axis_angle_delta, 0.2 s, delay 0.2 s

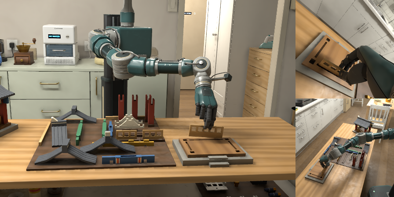R 740 -27 89, 1 -6 -100, 90 -43 3, 1, tips 15 38 124, 23 54 126, 6 54 125, -10 42 56, -22 42 51. Base. Camera 1594 -814 480, -82 51 -25, 52 85 3

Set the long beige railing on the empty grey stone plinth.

position: -0.1 0.0 -1.0; rotation: 0.90 -0.43 -0.05 0.2; gripper: 0.0; thumb: 0.1 1.4 -0.5; index: -0.1 -0.8 -0.4; middle: 0.0 -0.7 -0.3; ring: 0.0 0.0 0.0; little: 0.1 -0.1 0.1
base: 0.0 0.0 0.0
